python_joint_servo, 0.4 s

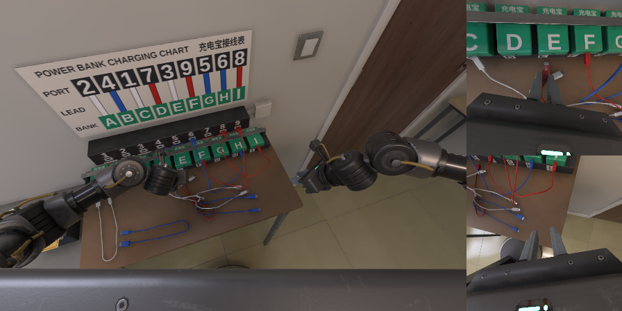R joints 56 53 -82 125 -51 -37 97, 443 -210 163, 37 34 -86, 68 -73 0, 25. L joints 29 34 -56 105 -51 -69 113, 498 209 69, 51 2 -86, 6 -100 1, 11. Torso joints 936. Base. Head 0 56. Camera 121 0 770, 56 0 -83, 0 -100 0
right.servo_j([0.975, 0.921, -1.438, 2.180, -0.882, -0.649, 1.700])
right.gripper.move(0.025)
left.servo_j([0.508, 0.589, -0.977, 1.840, -0.894, -1.212, 1.973])
left.gripper.move(0.011)
torso.move(0.936)
base.move(0.000, 0.000, 0.000)
head.move(0.001, 0.978)

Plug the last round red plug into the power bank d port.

right.servo_j([0.971, 0.921, -1.438, 2.175, -0.876, -0.647, 1.693])
left.servo_j([0.419, 0.611, -0.867, 1.822, -0.912, -1.302, 2.111])
left.gripper.move(0.000)
torso.move(0.938)
